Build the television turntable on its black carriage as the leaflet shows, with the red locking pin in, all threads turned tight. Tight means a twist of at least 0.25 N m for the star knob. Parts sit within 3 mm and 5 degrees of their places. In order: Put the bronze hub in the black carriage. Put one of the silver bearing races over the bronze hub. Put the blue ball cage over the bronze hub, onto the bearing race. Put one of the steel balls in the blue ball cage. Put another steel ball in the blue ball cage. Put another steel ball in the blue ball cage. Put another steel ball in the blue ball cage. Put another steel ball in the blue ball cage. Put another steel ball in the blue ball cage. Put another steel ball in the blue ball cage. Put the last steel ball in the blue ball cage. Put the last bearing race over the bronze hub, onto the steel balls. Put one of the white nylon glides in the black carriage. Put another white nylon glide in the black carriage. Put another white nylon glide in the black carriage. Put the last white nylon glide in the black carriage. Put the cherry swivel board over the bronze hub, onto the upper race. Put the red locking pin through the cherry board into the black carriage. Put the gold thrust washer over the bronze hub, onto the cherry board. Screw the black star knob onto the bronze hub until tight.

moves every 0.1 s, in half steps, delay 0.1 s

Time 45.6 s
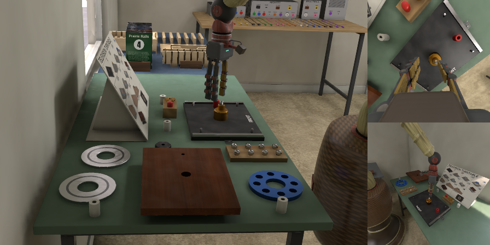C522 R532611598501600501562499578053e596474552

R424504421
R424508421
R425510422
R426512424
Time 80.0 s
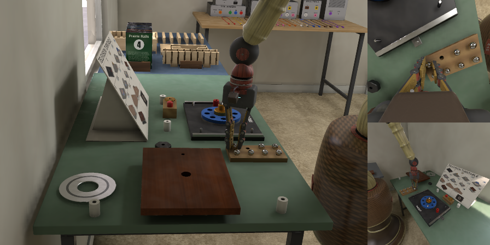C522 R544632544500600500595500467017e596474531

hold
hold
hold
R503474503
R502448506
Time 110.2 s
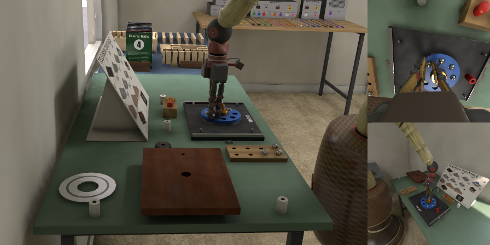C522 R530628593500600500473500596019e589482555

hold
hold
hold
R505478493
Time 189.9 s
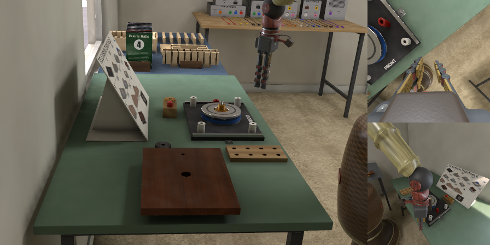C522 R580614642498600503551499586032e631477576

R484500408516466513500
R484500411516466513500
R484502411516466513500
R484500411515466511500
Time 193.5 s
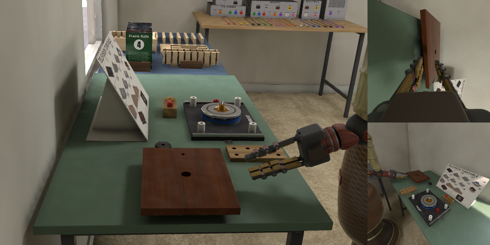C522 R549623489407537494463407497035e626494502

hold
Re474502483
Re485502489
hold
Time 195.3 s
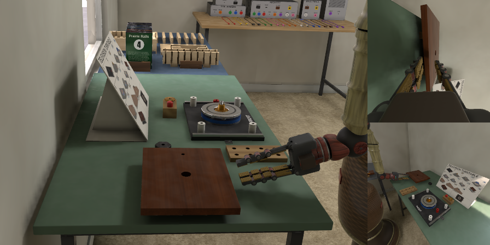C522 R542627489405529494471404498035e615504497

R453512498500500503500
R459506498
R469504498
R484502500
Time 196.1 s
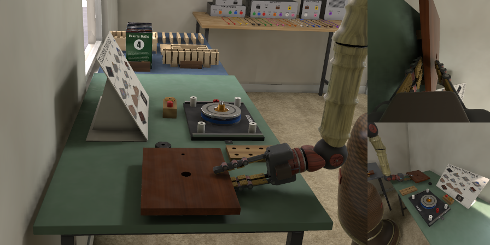C522 R529632488404526493474403498035e607511498

hold
hold
hold
hold
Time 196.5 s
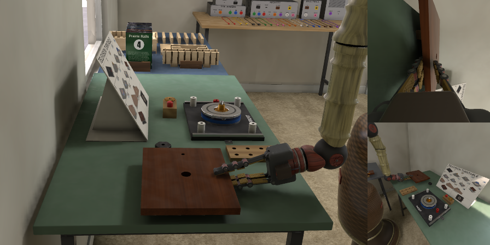C522 R529632488404526493474403498026e607511498

hold
hold
hold
hold
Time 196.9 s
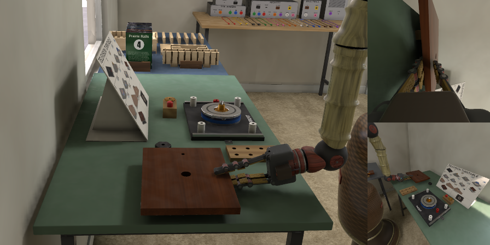C522 R529631488403523493477403498024e607512498

hold
R504486502500500503500
R504474502500500513500
R503464503500500521500
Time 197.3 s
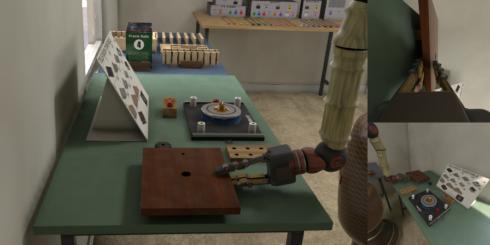C522 R529631488402521493479402499022e607513497

R503458503498500525500
R505460509498500523500
R503458519499500520500
R505462549500500513500
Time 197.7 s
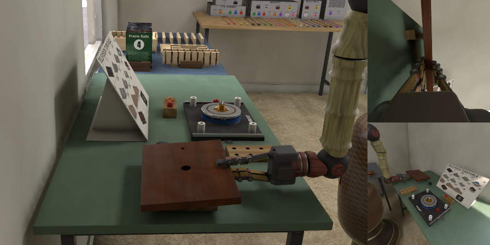C522 R530625488400505493495400500018e606517497

R506464577
R508464601
R510468610
R512474611499504508500
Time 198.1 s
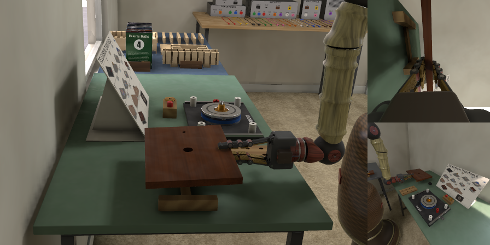C522 R531619502400503491497400500018e605513510

R515478612
R517482612
R522482614
R523482612
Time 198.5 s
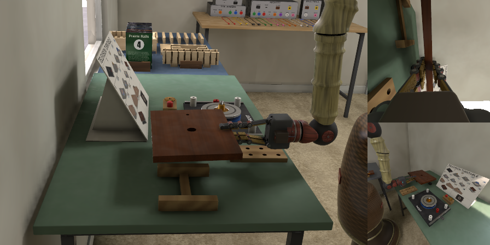C522 R534615525400502491498400499018e605510532

R526484612
R527486611
R530488611
R535488610
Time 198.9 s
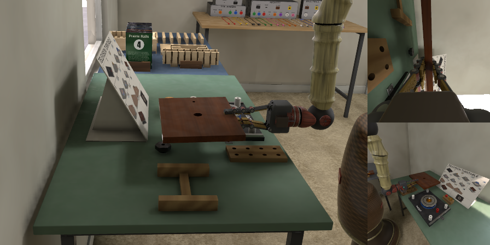C522 R539613549400502491498400499018e612508553

R539488609499504508500
R540490608
R541490605
R542492604
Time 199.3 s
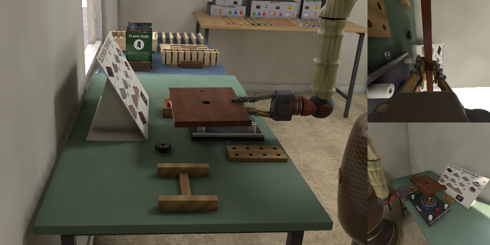C522 R547612571400500491500400499018e623509571

R544494602
R547500600
R547504594
R537504576
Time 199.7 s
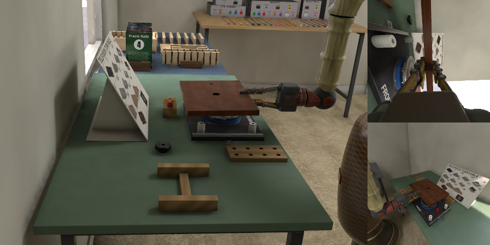C522 R556613593400500491500400499018e634510584

R526502554
R512500524500502506500
hold
Re489514515
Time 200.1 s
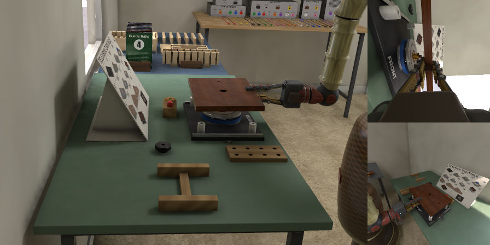C522 R563614606400500492500400499018e640512591

R499492496499500508500
hold
R502494499499500508500
hold
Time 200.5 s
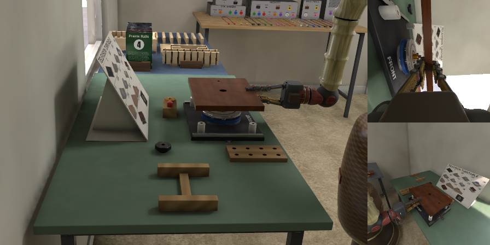C522 R562614606400499492501400500018e640513592

hold
hold
hold
R500492497
R499492496501500507500
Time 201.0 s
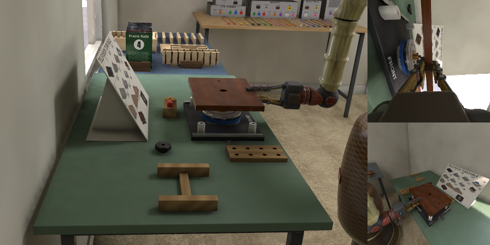C522 R562615605400498493502400500018e640514592

hold
hold
hold
R502504499498498504500
R502516499498498501500
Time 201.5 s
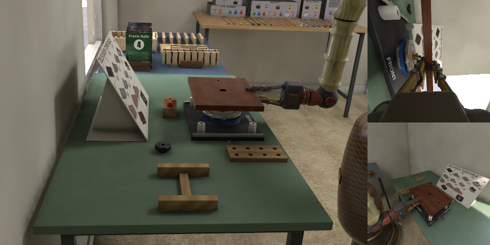C522 R562614605400498492502400499018e639514592

R502526499
R502526499
R500522497
R500516497
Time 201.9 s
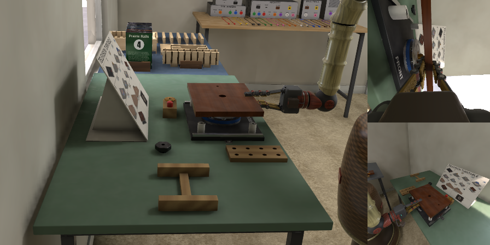C522 R562620605400499491501400500018e639518594

R502514496
R502514496
R502514499
R502512499
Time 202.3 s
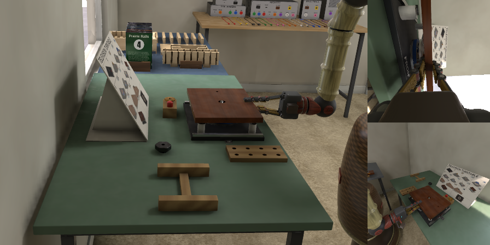C522 R562625605400499492501400500018e638523596

hold
hold
R500494497500500503500
hold
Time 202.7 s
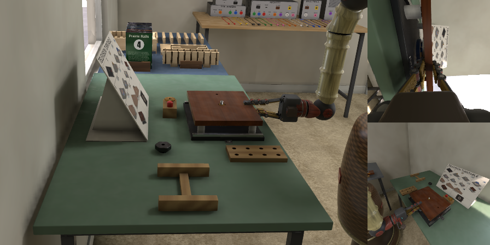C522 R562627605400499491501400500018e637525597

hold
hold
R502496499500500500512
hold
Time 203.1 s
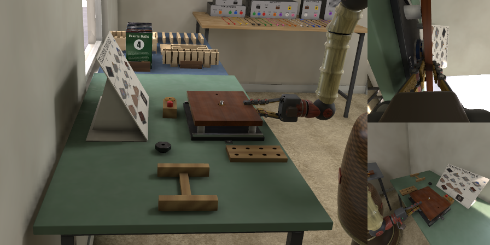C522 R562627605400499491501400500018e637525597

R503496497500500500500
hold
hold
R500498497
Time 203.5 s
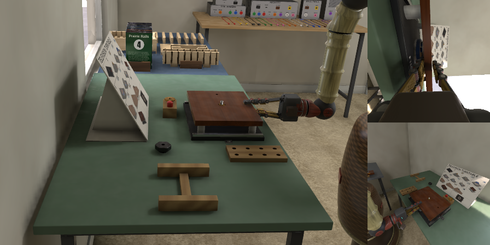C522 R562627605400500491500400500025e637524597

hold
hold
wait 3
R503498497
hold
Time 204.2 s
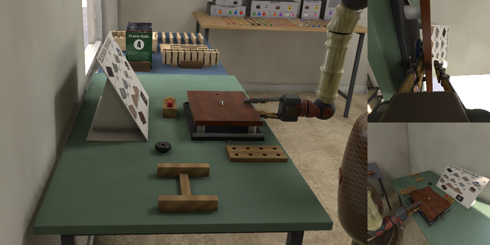C522 R562627605400500491500400500030e637525597

hold
hold
R521496500
R544496502
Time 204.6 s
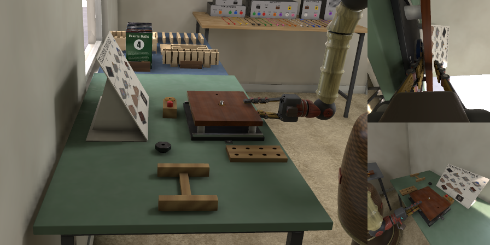C522 R562627605400500491500400500030e637525597

R555492503
R549482502
R531456499
R514428498
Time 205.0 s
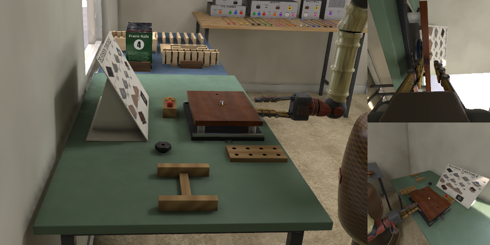C522 R573625606400500492500400500030e645523599

R503402500
R502390499
R500384497
R500382497
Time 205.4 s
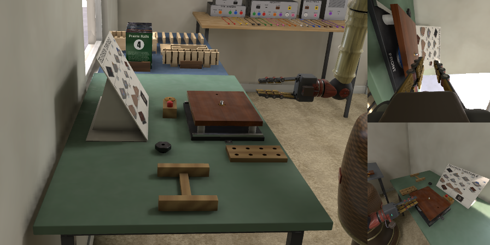C522 R574605606400500492500400500030e649507590

R497382500
R494384500
R482390500
R470402499
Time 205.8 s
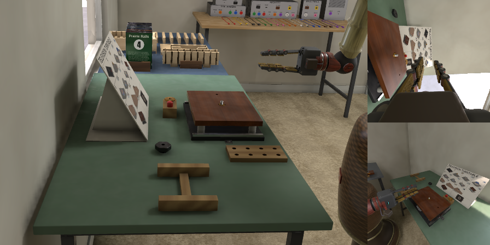C522 R573582606400500492500400500030e653488575

R476438500
hold
hold
R503498500
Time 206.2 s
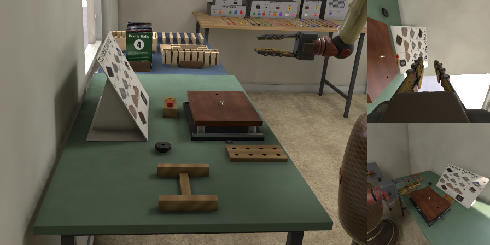C522 R568571606400500492500400500030e654480566

hold
hold
hold
R499496498500500500503
R489488499499498498500
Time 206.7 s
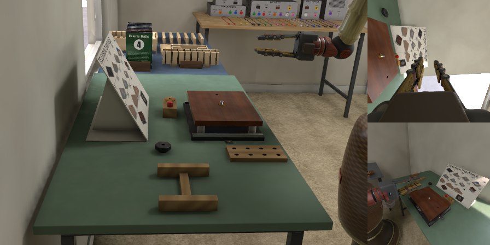C522 R568571607400500492500400500030e654480567

R479482500496498495500
R472482501490508488500
R469488501484520482500
R466494498482524479500
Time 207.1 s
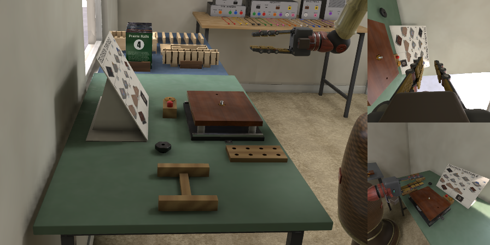C522 R563569608400505495495400506033e653477564

R463500500482526476500
R459508504483526475500
R454514505485526473500
R451522505486526472500
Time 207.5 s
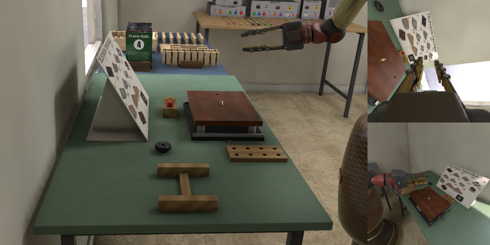C522 R555570608403522511481404520033e654471551

R450526506488526471500
R449534505489526469500
R444536506492526470500
R441540506492526470500
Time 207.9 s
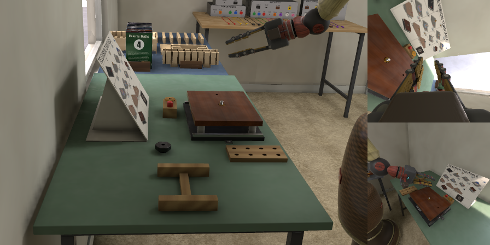C522 R544577610413542526467412533033e652468546

R440542504494524468500
R440544504492520467500
R442544503491516465500
R442542503487512466500
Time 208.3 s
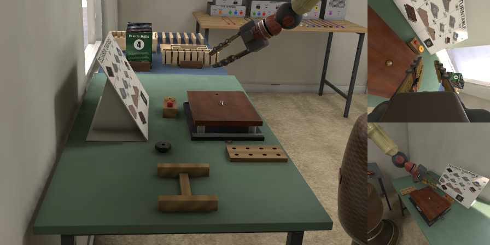C522 R531586611430562535454423544033e643470546

R443540502483506468500
R446540505480502467500
R443544504477500464500
R438548501474498464500
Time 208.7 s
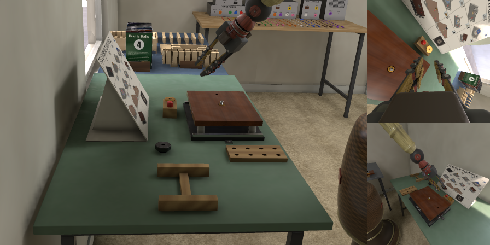C522 R520595612448580530440441554033e627470552

R440540501477500467500
R449536502480500467500
R449534502483500468500
R447538503483502468500
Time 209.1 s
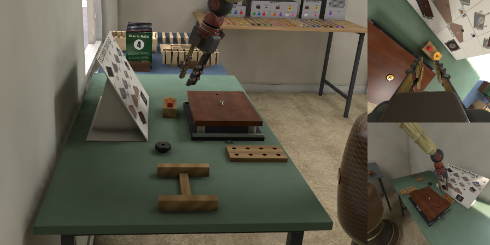C522 R507604612471595515428468561033e607479560

R447538503483502468500
R454536502482502470500
R463532500486502475500
R479528500491502484500
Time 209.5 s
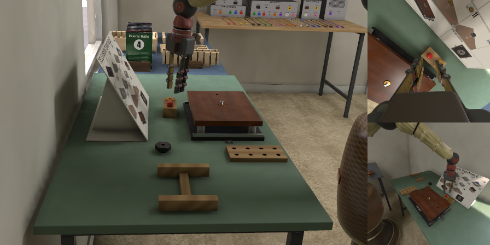C522 R496612613494600503424494565033e588498568

R489524499496500493500
R499514498
R502502499
hold
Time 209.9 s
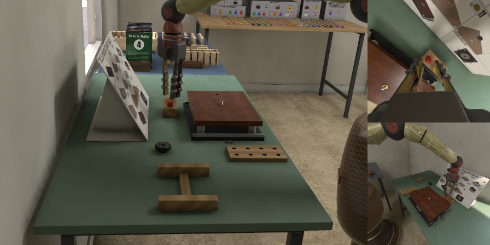C522 R493617613500600500424500565033e581508571

hold
hold
hold
R503496500
hold
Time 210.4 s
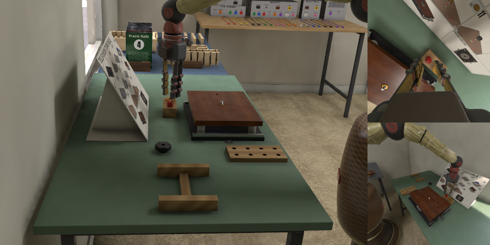C522 R493617613500600500424500565033e581508571

R503496500
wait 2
R503510497
R502526496
R500536494
R500532497
